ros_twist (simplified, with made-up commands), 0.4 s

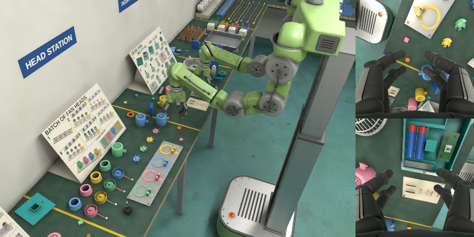R 539 -266 81, 14 2 -99, -98 -15 -14, 81, tips 19 -49 147, 18 49 147, -18 48 147, -18 -48 147. L 528 153 172, 0 0 -100, 89 45 0, 36, tips 18 26 146, 18 -26 147, -18 -26 147, -18 26 147. Base. Camera 72 1331 1197, 27 -72 -64, -93 -37 3

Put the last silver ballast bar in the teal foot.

right_twist: {linear: {x: 0.050, y: -0.015, z: 0.070}, angular: {x: -0.04, y: 0.07, z: 1.07}}
right_gripper: {position: 0.085}
right_thumb: {thumb_x: 0.000, thumb_y: 0.000, thumb_z: 0.000}
right_index: {index_x: 0.000, index_y: 0.000, index_z: 0.000}
right_middle: {middle_x: 0.000, middle_y: 0.000, middle_z: 0.000}
right_ring: {ring_x: 0.000, ring_y: 0.000, ring_z: 0.000}
left_twist: {linear: {x: 0.002, y: 0.001, z: 0.003}, angular: {x: 0.00, y: 0.00, z: 0.00}}
left_gripper: {position: 0.036}
left_thumb: {thumb_x: 0.000, thumb_y: 0.000, thumb_z: 0.000}
left_index: {index_x: 0.000, index_y: 0.000, index_z: 0.000}
left_middle: {middle_x: 0.000, middle_y: 0.000, middle_z: 0.000}
left_ring: {ring_x: 0.000, ring_y: 0.000, ring_z: 0.000}
cmd_vel: {linear: {x: 0.000, y: 0.000}, angular: {z: 0.000}}
